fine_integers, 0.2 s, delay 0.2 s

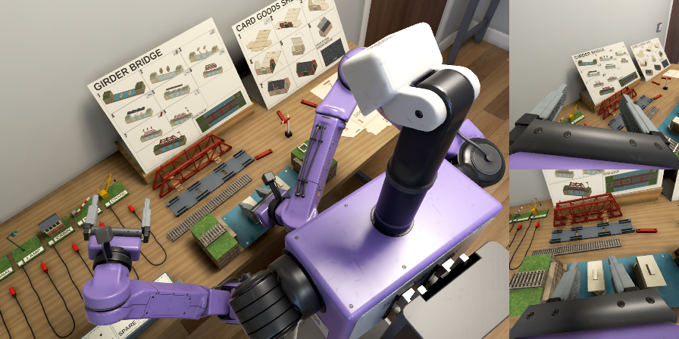R 380 101 93, 80 16 -57, 19 -98 0, 51. L 427 383 283, 90 -43 -9, -43 -83 -36, 94. Base. Camera -116 315 964, 53 -25 -81, -54 -84 -9
37952,10107,9346,-26967,-2676,-14077,5083,42719,38333,28288,20973,-9054,20831,9400,0,0,0

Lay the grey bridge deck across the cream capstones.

42616,9201,10374,-24968,-6875,-13018,6083,42806,38247,28280,20992,-9065,20818,9400,-1,0,-5
